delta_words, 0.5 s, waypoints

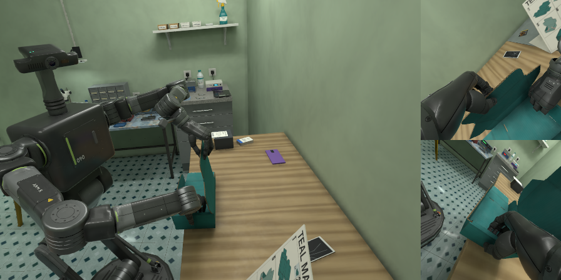R -120 653 684, 1 100 8, 1 -8 100, 24, tips 15 29 123, 21 68 125, 4 69 125, -12 67 121, -28 68 109. L -64 448 792, 6 100 -2, -97 6 23, 0, tips 16 -40 124, 22 -53 126, 5 -51 123, -13 -47 121, -28 -50 110. Base. Camera 1548, -4 44 90, 100 8 0

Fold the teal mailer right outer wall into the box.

R left 7 up 21 near 2 tipaway 17 open 1t500501500i500500500m500498500r500498500l500499500 L down 1 near 1 tipaway 0t503464479i496528485m500507496r501504498l500499500
